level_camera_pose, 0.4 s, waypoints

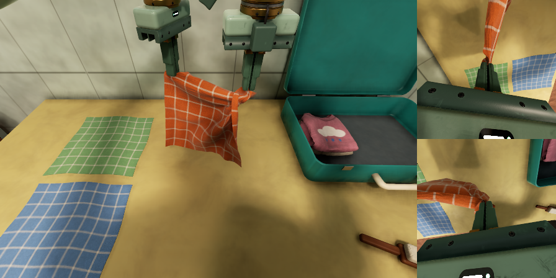R 81 191 340, 1 100 0, 100 -1 4, 2. L -80 189 398, 0 100 0, -44 0 -90, 2. Base. Head 0 46. Camera 1256, 0 72 69, 100 0 0
R520548335501600500600499504002 L480547350500600500456500410002 B500500500 E500500

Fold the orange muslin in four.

R519547332501600500594499533000 L480547349500600499447500415000 E500503
